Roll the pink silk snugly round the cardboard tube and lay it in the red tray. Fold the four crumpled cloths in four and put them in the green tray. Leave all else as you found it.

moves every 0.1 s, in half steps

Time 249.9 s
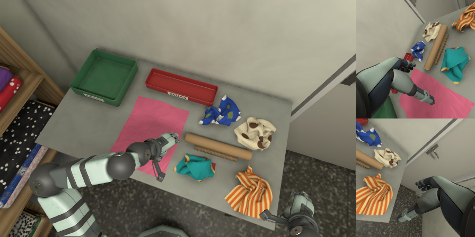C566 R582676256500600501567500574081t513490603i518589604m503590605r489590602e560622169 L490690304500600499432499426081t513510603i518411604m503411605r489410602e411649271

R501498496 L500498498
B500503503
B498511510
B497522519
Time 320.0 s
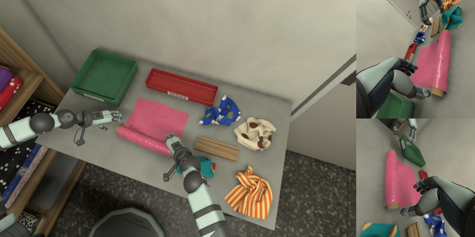C566 R492708312493599516457483589062t512502605i518577606m503577605r489577602e530648218 L430709337516598507411517458063t512498604i518422606m504423605r489422602e341651288

R500498498r500504500
hold
hold
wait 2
R500500500
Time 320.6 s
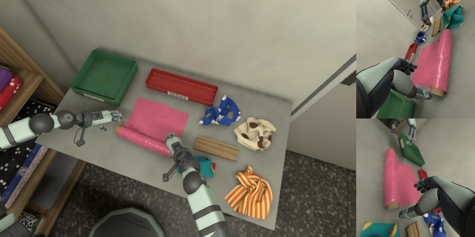C566 R492708312493599516458483589070t512497605i518580606m503580605r489581602e530647218 L430708337516598508411517458070t512502604i518419606m503419605r489419602e340651288

L500498500
hold
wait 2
Rt505503500i500503499m500501500
Rt527518500i501513496m500508500r500503500
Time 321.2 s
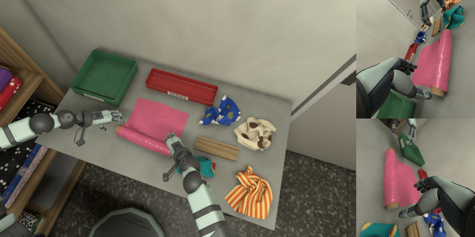C566 R492708312493599516458483589070t513498605i518581605m503580605r489581602e530647218 L430708337516598508411517458070t512502604i518419606m503419605r489419602e341651288

Rt546541489i502525489m500522498r499514498
Rt543560473i504531482m500533491r498523493
Rt514568461i504527480m500537482r497529486
Rt489553467m500526483r497523486
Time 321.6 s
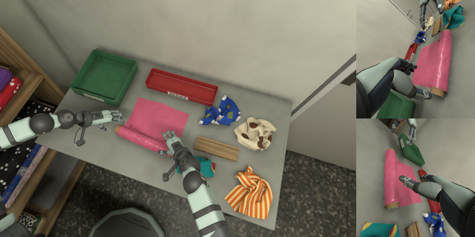C566 R492708312493599516458483589051t564545589i521609592m503609601r488600598e530647218 L430708337516598508411517458070t512502604i518419606m503419605r489419602e341651288

Rt482530481m501512490r498514490
Rt489511494m501504495r499508493
Rt494504499m500502498r500505495
R494500499502504500500 L496500501500502500500
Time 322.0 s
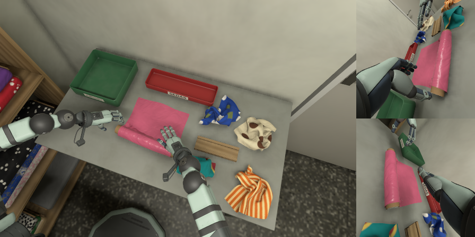C566 R492708312493599516458483589025t549586563i523620582m504628586r485621583e530647218 L430708337516598508411517458070t512502604i518419606m503419605r489419602e341651288

R486506498504508501500 L490500506500506498500
R473512499508514502500 L483500510501510496500
R463518499512522503500 L476500514503516497500
R457520499512528501500 L471498517503518497500
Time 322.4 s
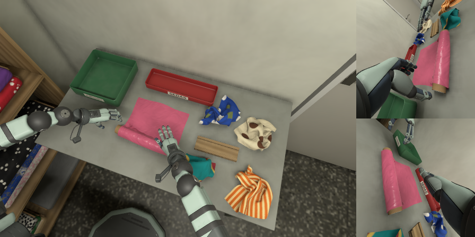C566 R487711312494597522469477592025t547587563i523620582m503629586r486622582e530648219 L426709339518598507408519465070t512502604i518419606m503419605r489419602e338653288

R454520501512528501500 L471498517501518496500
R455520499514526502500 L470500519501518496500
R457522499514528502500 L472500520501518496500
R457522499514528502500 L473500518501518496500
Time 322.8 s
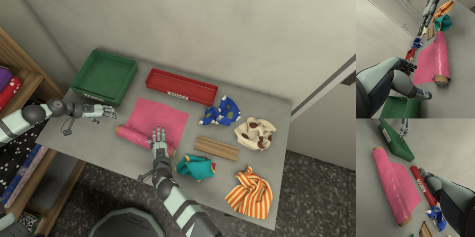C566 R478716313498595532490468594025t547587563i523620582m503629586r486622582e524646228 L420709344522597505405523479070t512502604i518419606m503419605r489419602e337656288

R457522499514528503500 L473500518501518494500
R456524501512528501500e432498573 L474502522501520494500
R456530501510528501500e411504582 L477502527501522494500
R458534502510528501500 L479504532500522494500
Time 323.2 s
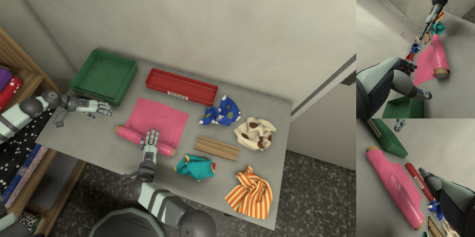C566 R468722314505592540510460591025t547587563i523620582m503629586r486622582e509645243 L415709349527596502404527494070t512502604i518419606m503419605r489419602e338658291

R456538503509530498500 L483508535500522494500
R456538501507528498500e355522568 L485508535500522494500
R463536501507526498500e361520545 L486506531500520494500
R471528501506522500500e386524526 L490502524500518494500
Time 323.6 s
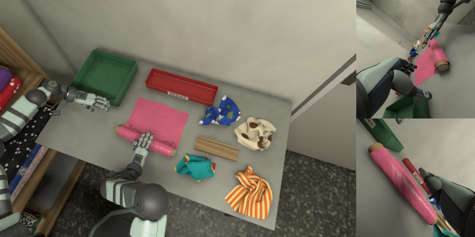C566 R459731315514589543527455585025t547587563i523620582m503629586r486622582e479649258 L411711358532595496406532510070t512502604i518419606m503419605r489419602e347664296

R480520499504516499500e424520514 L496500515501512496500
R490512498502510499500e455514507 L500500506500506498500
R497504497 L500500500
hold
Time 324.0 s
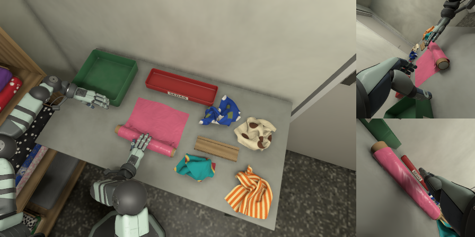C566 R456734315518588544534453581025t547587563i523620582m503629586r486622582e467652260 L410711360534594494407535515070t512502604i518419606m503419605r489419602e353668299

L501498496
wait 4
L501498494
hold
hold
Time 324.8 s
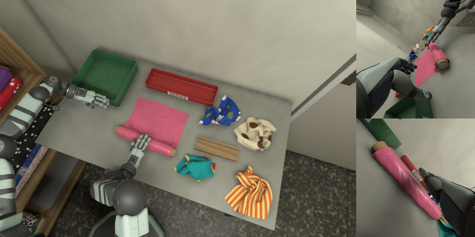C566 R456734315518588543534453582025t547587563i523620582m503629586r486622582e467652260 L410711360534594494407534515070t512502604i518419606m503419605r489419602e352667299

hold
R500502498e496500499
R502506499e488500499
R502510499e485502500
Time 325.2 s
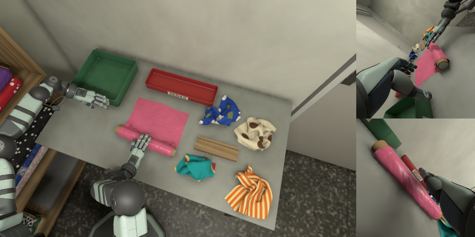C566 R456735315518588544534453582025t547587563i523620582m503629586r486622582e466651259 L410711360534594494407534515070t512502604i518419606m503419605r489419602e352667299

R502514499e487506503
R502516499e491510504
R502514500
R502510500500502502500
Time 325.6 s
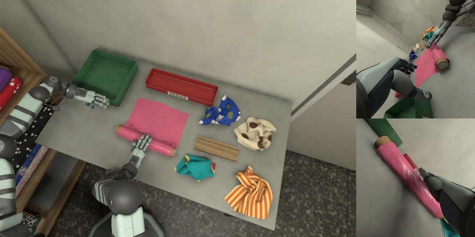C566 R456738316518588543534453582025t547587563i523620582m503629586r486622582e464653260 L410711360534594494407534515070t512502604i518419606m503419605r489419602e352667299

R502506499
hold
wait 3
R500500498
R500502498
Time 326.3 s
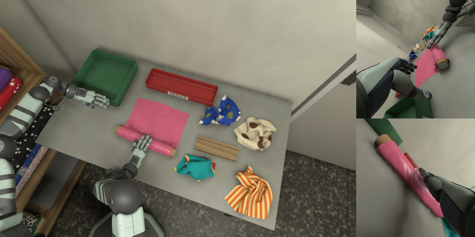C566 R456739316518589543535453581025t547587563i523620582m503629586r486622582e464654260 L410711360534594494407534515070t512502604i518419606m503419605r489419602e352667299

hold
R501502496
R501502496
R501502496
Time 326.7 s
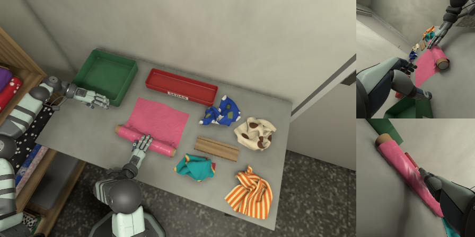C566 R456740316518589543535453581025t547587563i523620582m503629586r486622582e464654260 L410711360534594494407534515070t512502604i518419606m503419605r489419602e352667299

R500502498
hold
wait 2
R500500498
R502500500
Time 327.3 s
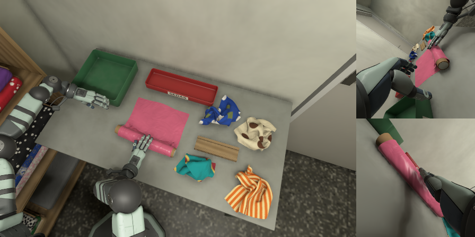C566 R456740316518589543535453581025t547587563i523620582m503629586r486622582e463655261 L410711360534594494407534515070t512502604i518419606m503419605r489419602e352667299

R505502505
R506502508
R508502510
R508500510
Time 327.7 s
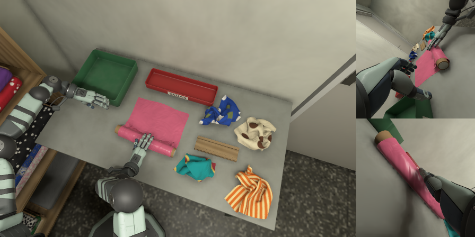C566 R457741318518588543535453581025t547587563i523620582m503629586r486622582e465655261 L410711360534594494407534515070t512502604i518419606m503419605r489419602e352667299

R506500510
R506502510
R505502512
R506502510
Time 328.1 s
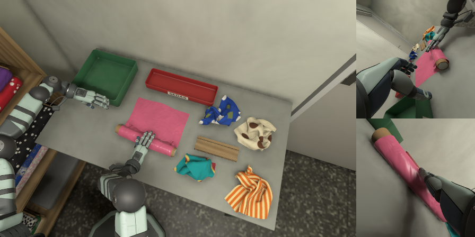C566 R458741321518588543535453581024t546588562i523620582m503629586r486622582e466656261 L410711360534594494407534515070t512502604i518419606m503419605r489419602e352667299

R506504510
R506502510
R507502506
R505502503
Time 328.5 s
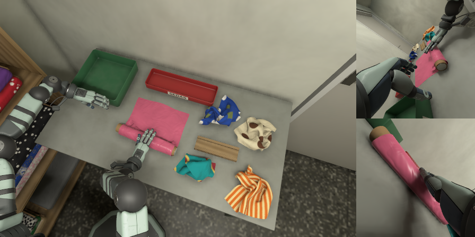C566 R459741324518588544535453581024t546588561i523620582m503629586r486622582e467656261 L410711360534594494407534515070t512502604i518419606m503419605r489419602e352667299

hold
Rt500499502
hold
Rt501498503
hold
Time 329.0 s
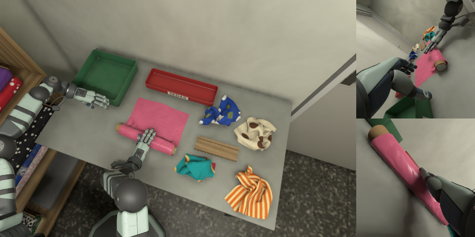C566 R460741324518588544535453581024t546588562i523620582m503629586r486622582e467656261 L410711360534594494407534515070t512502604i518419606m503419605r489419602e352667299

R502502499t502498503
R503502503
R504504507 L502498499
R506504510
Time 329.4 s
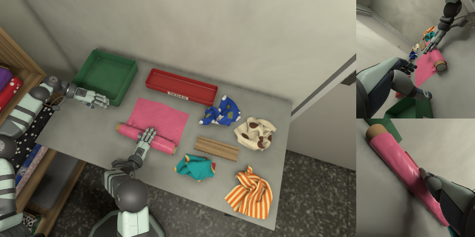C566 R460741326518588544535453581024t546588562i523620582m503629586r486622582e468656261 L410711360534594494407534515070t512502604i518419606m503419605r489419602e353668299

R507504512
R507504512
R507504512
R507504512
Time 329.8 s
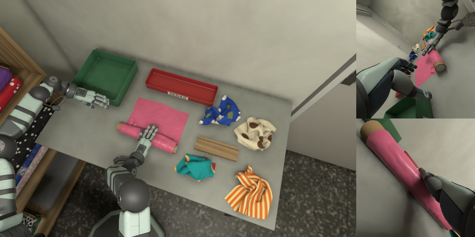C566 R462741329518588544535453581025t546587563i523620582m503629586r486622582e469656262 L410711360534594494407534515070t512502604i518419606m503419605r489419602e353668299

R507504512
R507504514
R507504512
R506504510
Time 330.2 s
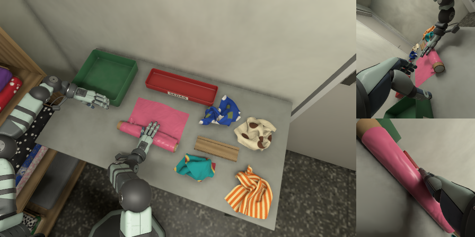C566 R463741333518588544535453581025t547587563i523620582m503629586r486622582e470657262 L410711360534594494407534515070t512502604i518419606m503419605r489419602e353668299

R504504507
R503504505
R501504502 L501498496
hold
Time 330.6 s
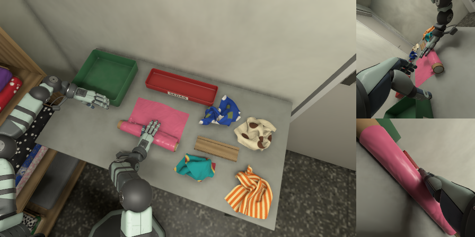C566 R464741334518588544535453581025t547587563i523620582m503629586r486622582e471657262 L410711360534594494407534515070t512502604i518419606m503419605r489419602e353668299

Rt501499501
hold
Rt501499500
R502504500
R503502505t502499500
R505502512
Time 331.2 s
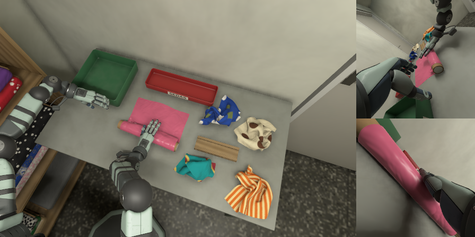C566 R464741335518588543535453581025t546587563i523620582m503629586r486622582e471657262 L410711360534594494407534515070t512502604i518419606m503419605r489419602e353667299

R510504517
R511502521t502499500
R511502521
R511502521
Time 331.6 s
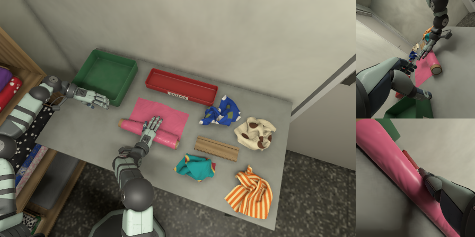C566 R466741340518588543535453581026t548586563i523620582m503629586r486622582e472658262 L410711360534594494407534515070t512502604i518419606m503419605r489419602e353667299

R511504521t504499500
R511504521
R511504523t501500500
R512504524t497501501
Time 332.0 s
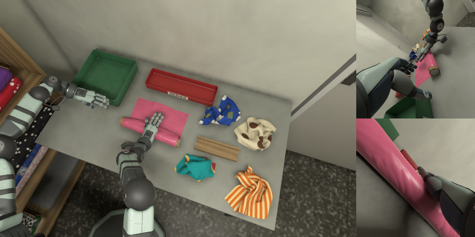C566 R469740346518588543535453581027t551585562i523620582m503629586r486622582e472660263 L410711360534594494407534515070t512502604i518419606m503419605r489419602e353667299

R513504522t496501501
R511504521
R511504521t497501500
R511504521t497501500
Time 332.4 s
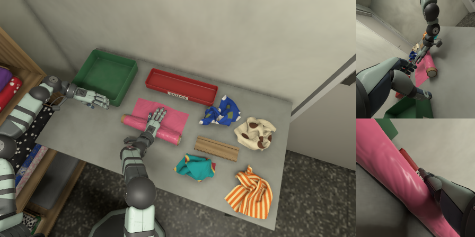C566 R471740351518589543535454581025t547587563i523620582m503629586r486622582e472662264 L410711360534594494407534515070t512502604i518419606m503419605r489419602e353667299

R511504521
R509504521
R510504519t500501499
R509502515
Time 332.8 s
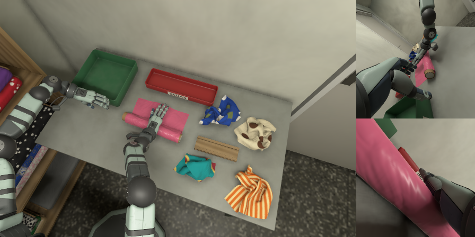C566 R473741356518589543535454581024t545587563i523620582m503629586r486622582e472665264 L410711360534594494407534515070t512502604i518419606m503419605r489419602e352667299

R506502508t501500499
R503502503
R502502500502498499500
hold
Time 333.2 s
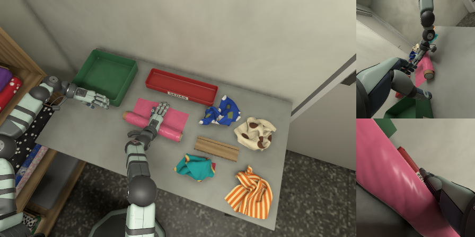C566 R474741358518589543535454581024t546588562i523620582m503629586r486622582e472667265 L410711360534594494407534515070t512502604i518419606m503419605r489419602e352667299

hold
R501502496t500500501
R501496496t499500501
R501488496t500500501
R500482492e513494497
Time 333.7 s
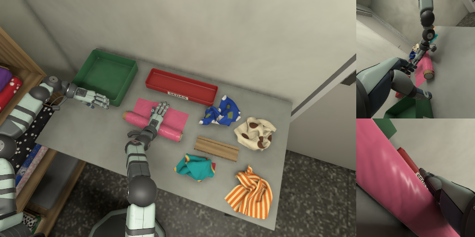C566 R474740358518588543534453582024t546588563i523620582m503629586r486622582e473666264 L410711360534594494407534515070t512502604i518419606m503419605r489419602e352667299

R496478483t501500500e519488497
R491482471t501500500
R487488464
R487494462t501500500
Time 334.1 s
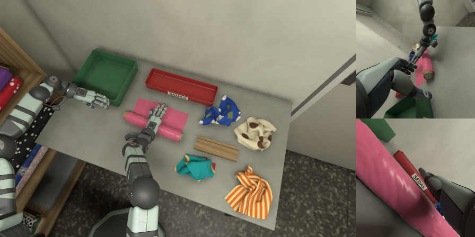C566 R472736353518588544534453581025t547587563i523620582m503629586r486622582e475661263 L410711360534594494407534515070t512502604i518419606m503419605r489419602e352667299

R486498459t499500500
R486498457t499500500
R486496457t500501500
R486498457t499501500
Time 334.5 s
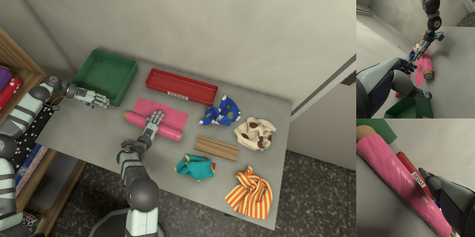C566 R469736344518588544534453581025t547587563i523620582m503629586r486622582e475657262 L410711360534594494407534515070t512502604i518419606m503419605r489419602e352667299

R488502460
R489504464
R489510470t499501500
R493514478t501500500
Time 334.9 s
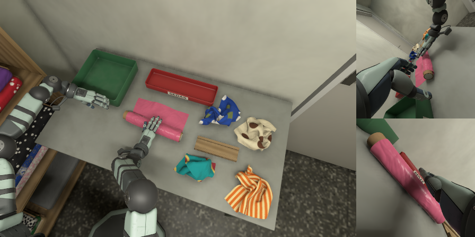C566 R466737337518588544534453581025t546587563i523620582m503629586r486622582e474655261 L410711360534594494407534515070t512502604i518419606m503419605r489419602e352667299

R498514485
R500510492t498501500
Rt501500500
hold
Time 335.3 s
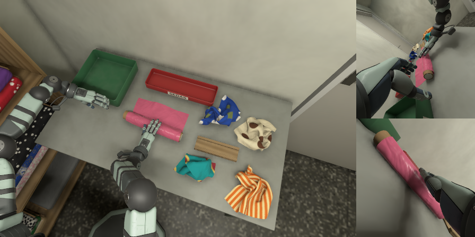C566 R465740335518588544534453581024t546588562i523620582m503629586r486622582e474657262 L410711360534594494407534515070t512502604i518419606m503419605r489419602e352667299

R500498498
Rt499500500
Rt499500500
R500500498
R500502498
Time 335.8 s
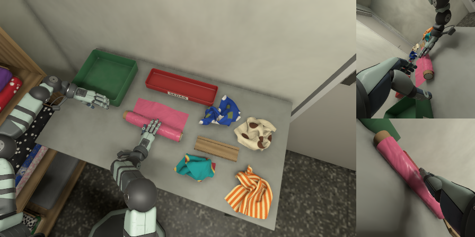C566 R465740335518588544534453581025t546587562i523620582m503629586r486622582e474657262 L410711360534594494407534515070t512502604i518419606m503419605r489419602e352667299

R501504496
hold
R500502498
R500502498
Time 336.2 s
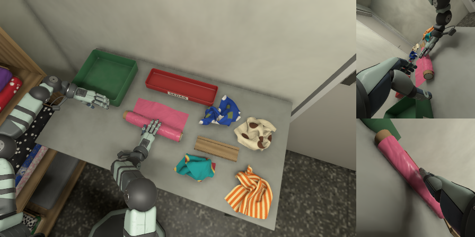C566 R465741335518588544534453581025t546587562i523620582m503629586r486622582e474657262 L410711360534594494407534515070t512502604i518419606m503419605r489419602e352667299

R501504496
hold
hold
hold
R502500500
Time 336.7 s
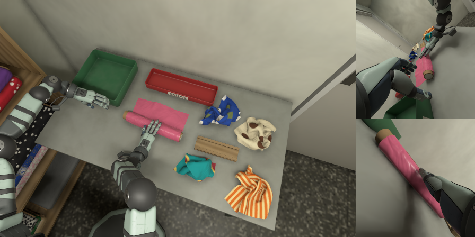C566 R465741335518588544534453581025t546587562i523621581m503629586r486622582e474658262 L410711360534594494407534515070t512502604i518419606m503419605r489419602e352667299

R504500507
R509502515i499500500
R512502519
R511502523
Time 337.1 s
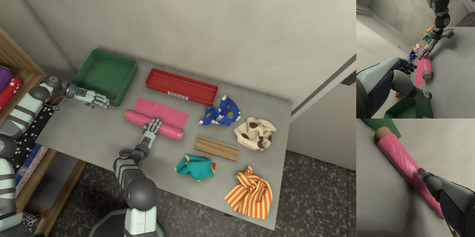C566 R467742338518588544534453581025t546587562i522621581m503629586r486622582e474659263 L410711360534594494407534515070t512502604i518419606m503419605r489419602e352667299

R512502524
R512502524t499500501
R512504524
R512504524i501500500
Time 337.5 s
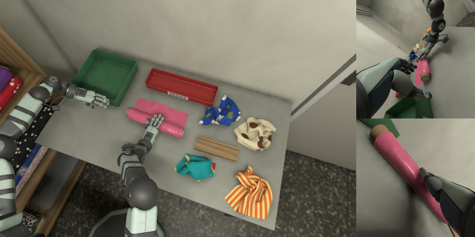C566 R469742345518588544534452581024t546588561i522621581m503629586r486622582e475661263 L410711360534594494407534515070t512502604i518419606m503419605r489419602e352667299

R512504524
R512504524t500499503
R512504524
R513504522t501498503
